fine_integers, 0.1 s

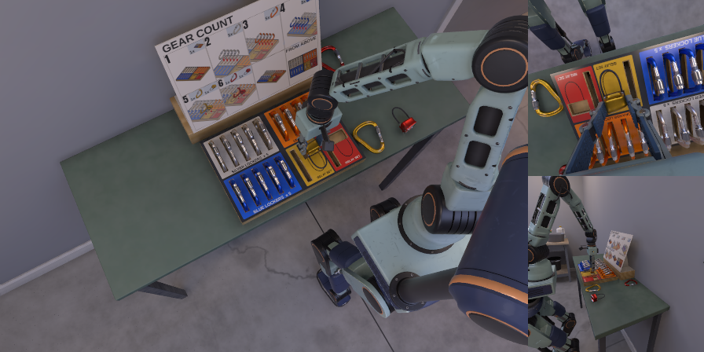R 368 129 82, -1 1 -100, 0 100 1, 44. Base. Camera 32 454 1143, 28 -15 -95, -48 -88 0
36780,12885,8246,56,-31323,-104,4386,0,0,0

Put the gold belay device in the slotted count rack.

36815,12865,8060,52,-31361,-72,3823,0,2,0
